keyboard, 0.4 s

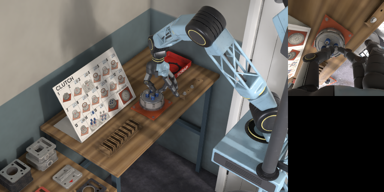R 77 1372 1676, 0 100 0, 99 0 -13, 8, tips 0 -17 175, 30 95 176, 0 15 178, -30 104 173. Base. Camera 1486, 1 65 76, 100 -1 0

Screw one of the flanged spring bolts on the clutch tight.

> d1 r2 w1 q31 z4 thumb 0 -2 0 index 0 11 -6 middle 0 3 1 ring 0 7 -5
